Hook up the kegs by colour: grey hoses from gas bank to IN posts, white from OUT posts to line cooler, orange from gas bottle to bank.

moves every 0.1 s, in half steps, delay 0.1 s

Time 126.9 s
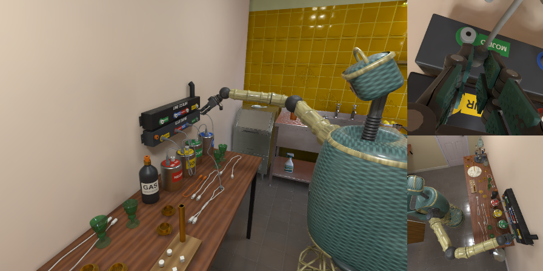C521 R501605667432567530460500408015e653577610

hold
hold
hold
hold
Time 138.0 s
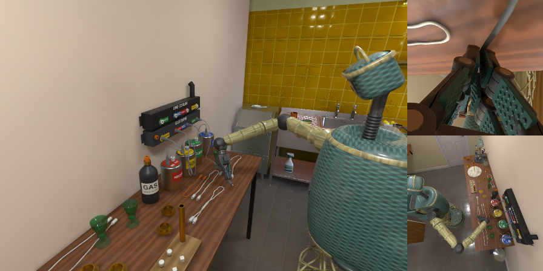C521 R543687556524574437593501537004e642610611

R500522500
hold
hold
hold
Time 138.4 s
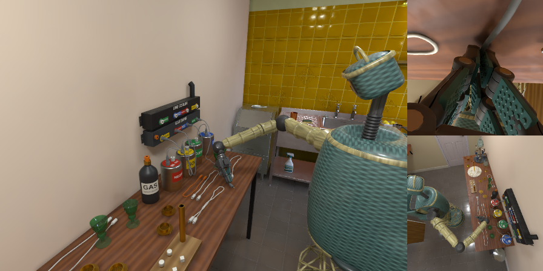C521 R543692556528574438591500541004e640611611

hold
R501498498500500500526
hold
hold
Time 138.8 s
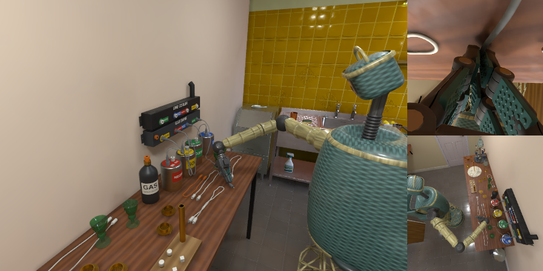C521 R543692556527574438591500541004e640611611

R498500499
hold
hold
R503492495
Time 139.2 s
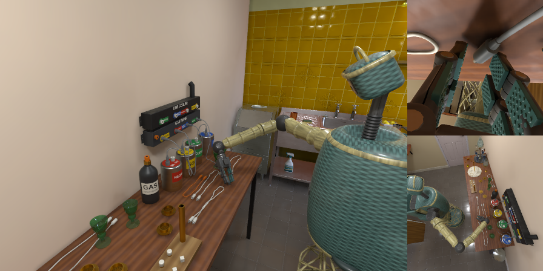C521 R543692556527574438591500541030e640611611

R504474488498500499500e508500502
R508466480
R515476467496500500500
R516490465
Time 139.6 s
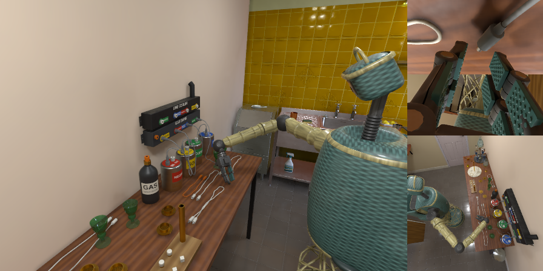C521 R544688554528573438591500541030e642611611

R508498480496500498500
hold
hold
hold
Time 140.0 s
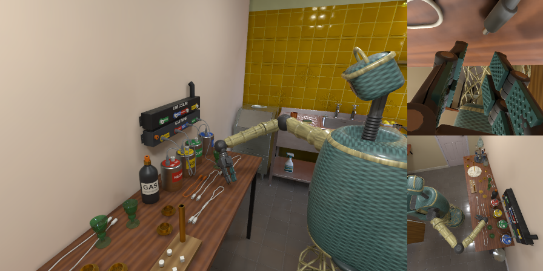C521 R546686549528572436591501541030e643611612

hold
R495502518500510500500
R491506536500522500500
R490512546500528500500
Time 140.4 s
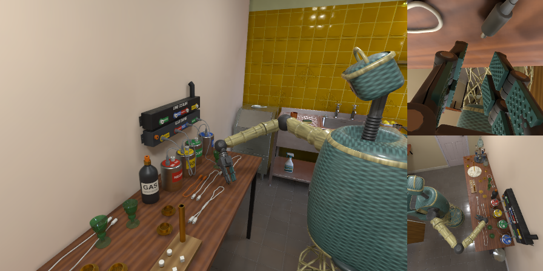C521 R546687552525572435593500536030e644611612

R490518542502526501500
R492522525502516501500
R495524504
R500516496
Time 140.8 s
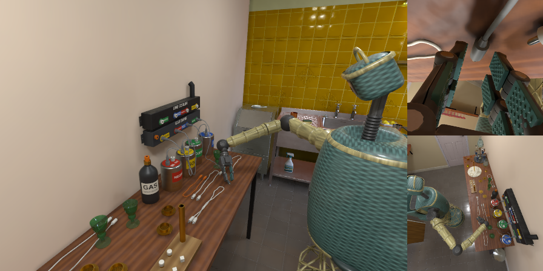C521 R544691559515572432598500522030e649612613

hold
hold
R499498497500500500470
hold
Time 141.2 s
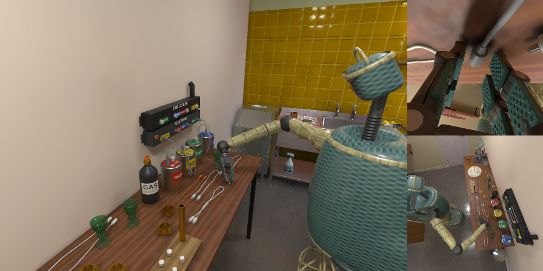C521 R544692559514572432598501521029e649612613

R498500499
hold
hold
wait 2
R484484487e488500498
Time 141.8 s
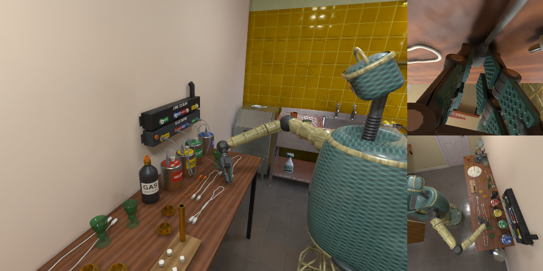C521 R544692559515572432598501521015e648612613

R465466475e473496495
R437454461507500504500e453486491
R416454450515500510500
R400462446529498517500
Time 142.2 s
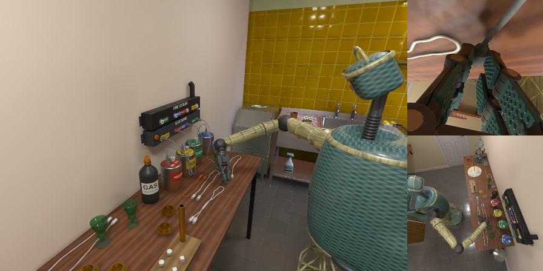C521 R536686554514573433598501521015e642611611

R395460455543496527500
R412436479551494533500e449426481
R433404508553492532500e474414484
R457384532556492531500e497402487
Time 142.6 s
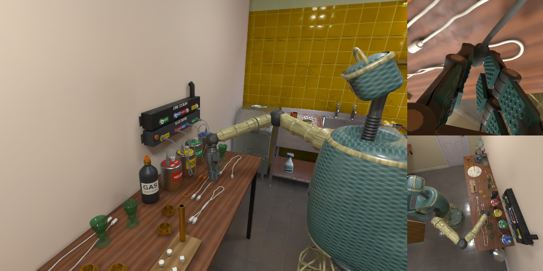C521 R516677545501590456596511526015e627599607

R470380545557492529500e513400489
R479384554559490526500e515414488
R481388567561490522500e512424486
R480404586561492521500
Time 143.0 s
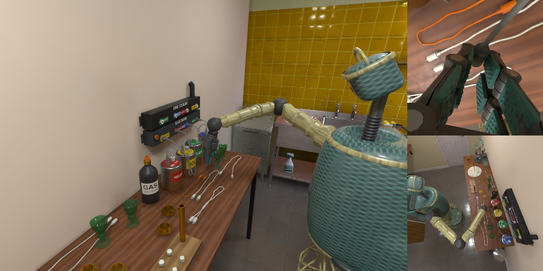C521 R508652554481598495590519539015e628579604

R478422603562492519500
R478450617561492516500e513466493
R477474628562494514500e510486498
R477496632554496512500e508500502
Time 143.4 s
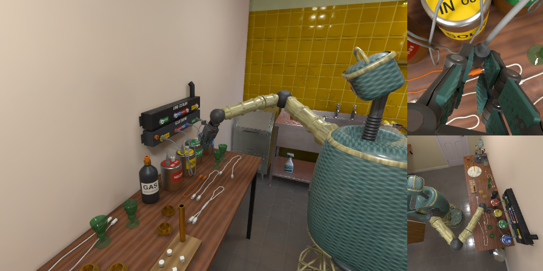C521 R503635575467587535585511552015e631567602

R476506629543498509500e504510505
R474512620527498505500e499520506
R471516609e497520505
R471518582e492518503
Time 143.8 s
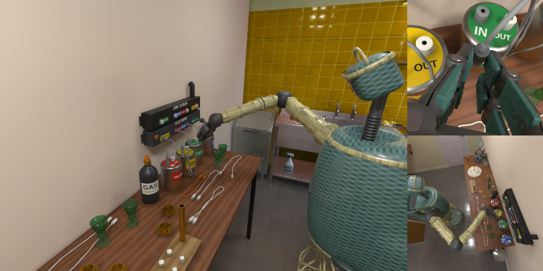C521 R496635602460570559583500556015e632569603

R477514553
R489508526
R498504508
hold
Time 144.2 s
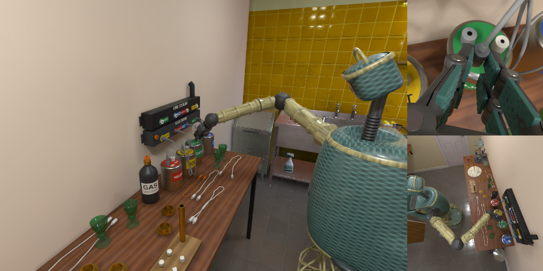C521 R491637614460569559583500556015e630571603

hold
hold
hold
R501500498
